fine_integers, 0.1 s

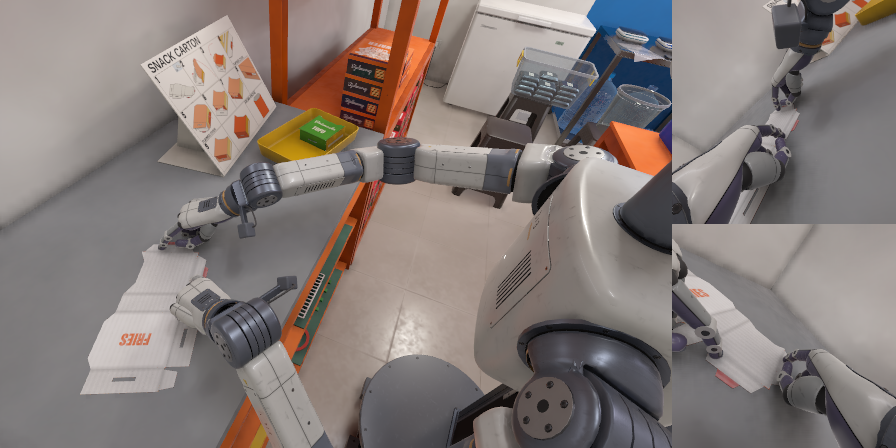R 709 103 -8, 21 15 -97, 79 55 26, 0, tips 33 78 94, 29 111 121, 5 41 64, -10 37 59, -22 38 55. L 576 211 -8, 25 -6 -97, -94 21 -26, 0, tips 33 -78 94, 29 -110 121, 5 -40 64, -10 -37 59, -22 -38 55. Base. Camera 282 397 579, 24 -65 -72, -88 -45 11
70867,10318,-784,13879,26592,3463,0,3294,7799,9444,2878,11066,12112,532,4068,6396,-957,3741,5896,-2169,3797,5486,57644,21090,-814,-18485,23147,-3030,0,3288,-7827,9440,2915,-11002,12086,540,-3978,6443,-967,-3723,5886,-2223,-3792,5457,0,0,0

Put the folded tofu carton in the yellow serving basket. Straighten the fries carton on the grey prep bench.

70756,10226,-1584,13890,26599,3440,0,3301,7814,9421,2900,11056,12065,531,4070,6386,-949,3751,5891,-2148,3801,5474,57643,21076,-1514,-18530,23175,-3129,0,3347,-7880,9413,2915,-10942,12111,543,-3979,6432,-980,-3715,5856,-2214,-3794,5448,2,-5,2
